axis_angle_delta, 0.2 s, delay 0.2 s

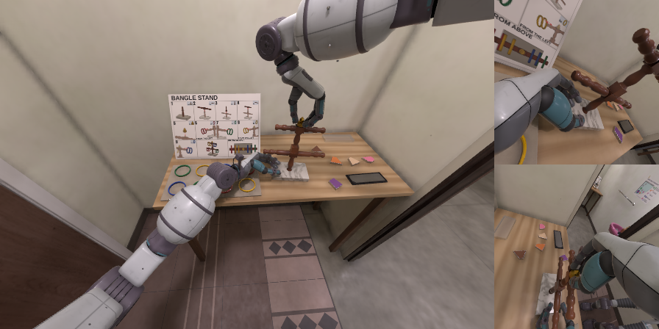R 764 -146 268, 1 0 -100, -37 -93 0, 17, tips 21 39 153, 34 77 155, 9 76 153. L 739 -82 48, 1 -94 -33, -99 -5 12, 30, tips 22 -33 153, 34 -83 155, 9 -83 154. Base. Camera 229 6 555, 72 5 -70, 7 -100 0

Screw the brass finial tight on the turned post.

right position: 0.1 0.0 -0.1; rotation: 0.02 0.09 -1.00 5.7; gripper: 1.9; thumb: 0.0 -0.1 0.0; index: 0.0 0.1 0.0; middle: 0.0 0.1 0.0
left position: 0.0 0.0 -0.5; rotation: 0.53 0.85 0.00 0.6; gripper: 3.1; thumb: 0.0 0.0 0.0; index: 0.0 0.0 0.0; middle: -0.1 -0.3 0.1
